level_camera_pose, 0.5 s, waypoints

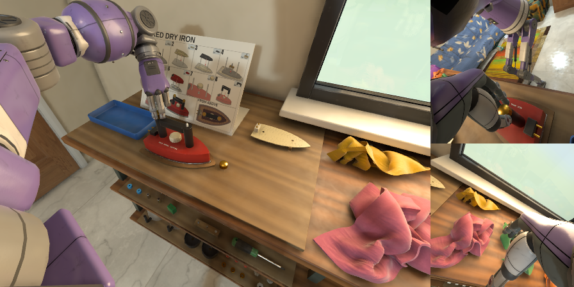R 382 241 49, 0 100 0, 65 0 76, 96, tips 15 -12 123, 21 106 124, 4 106 125, -13 107 122. L -167 312 467, -1 100 0, -40 -1 92, 17, tips 15 -30 124, 24 -61 125, 6 -62 125, -10 -40 63. Base. Head 41 43. Camera 458, 0 68 73, 100 0 0
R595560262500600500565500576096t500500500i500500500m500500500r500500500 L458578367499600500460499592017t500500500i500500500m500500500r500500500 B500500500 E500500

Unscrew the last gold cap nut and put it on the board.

L458578367500600500400500503002t502482495i498509497m500508497r500500495
